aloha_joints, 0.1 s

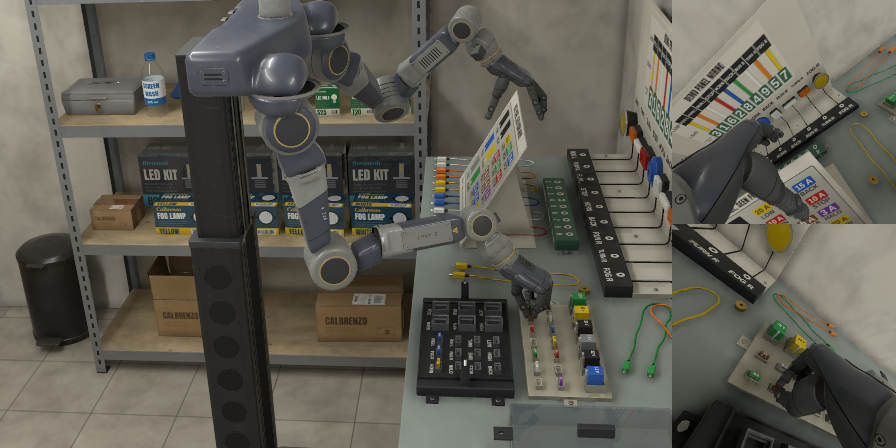R joints -21 16 0 77 -16 -59 28, 537 -76 23, 0 0 -100, 100 -6 0, 0, tips 15 39 123, 18 53 126, 7 44 68, -10 40 60, -21 39 54. L joints 56 58 -49 105 46 -98 19, 510 302 322, 0 0 -100, -100 0 0, 96, tips 15 12 123, 21 -106 124, 4 -106 125, -13 -107 122, -28 -104 102. Torso joints 730. Base. Camera 406 -1758 1035, -14 89 -43, 99 13 -5
[0.979, 1.020, -0.862, 1.833, 0.797, -1.705, 0.329, 1.00, 0.015, 0.012, 0.123, 0.021, -0.106, 0.124, 0.004, -0.106, 0.125, -0.013, -0.107, 0.122, -0.028, -0.104, 0.102, -0.360, 0.282, 0.008, 1.338, -0.288, -1.033, 0.483, 0.00, 0.015, 0.039, 0.123, 0.018, 0.053, 0.126, 0.007, 0.044, 0.068, -0.010, 0.040, 0.060, -0.021, 0.039, 0.054, 0.730, 0.000, 0.000, 0.000]

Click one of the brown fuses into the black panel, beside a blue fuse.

[0.980, 1.020, -0.862, 1.834, 0.797, -1.705, 0.329, 1.00, 0.015, 0.012, 0.123, 0.021, -0.106, 0.124, 0.004, -0.106, 0.125, -0.013, -0.107, 0.122, -0.028, -0.104, 0.102, -0.360, 0.281, 0.008, 1.339, -0.287, -1.035, 0.482, 0.00, 0.017, 0.058, 0.115, 0.020, 0.031, 0.115, 0.007, 0.044, 0.065, -0.010, 0.041, 0.057, -0.021, 0.039, 0.053, 0.730, 0.000, 0.000, 0.000]
